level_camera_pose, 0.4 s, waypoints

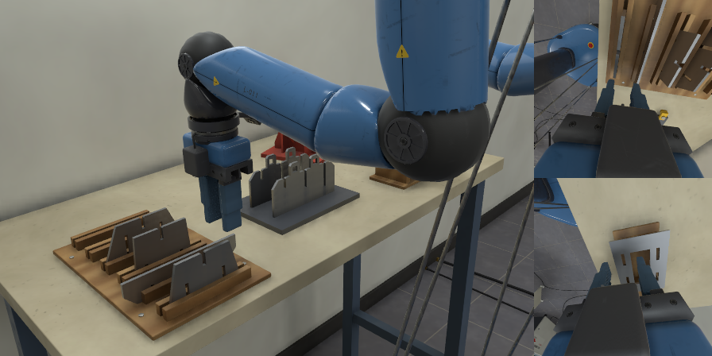R 296 370 1044, 0 100 0, -68 0 74, 48. L -78 331 686, 1 100 1, -68 0 73, 31. Base. Camera 438, -2 37 93, 100 4 0
R574593511500600500432500574048 L480583421501600501432500573031 B500500500

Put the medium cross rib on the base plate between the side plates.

L474595409501600500432500573031
